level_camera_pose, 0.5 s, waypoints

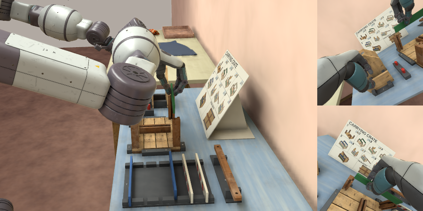R 37 456 1254, 5 100 1, 100 -5 4, 1, tips 22 47 153, 29 69 155, 6 69 154. L -119 500 1524, 14 99 1, -99 14 -4, 22, tips 21 -37 154, 30 -79 154, 6 -79 154. Base. Camera 623, -1 38 92, 100 3 0
R509614564505600501600495504001t500500500i500500500m500500500 L470625631514599501401514496022t500500500i500500500m500500500 B500500500

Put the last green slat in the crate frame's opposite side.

R509617564505600501600495507000t503514495i500490497m500495498 Lt500501499
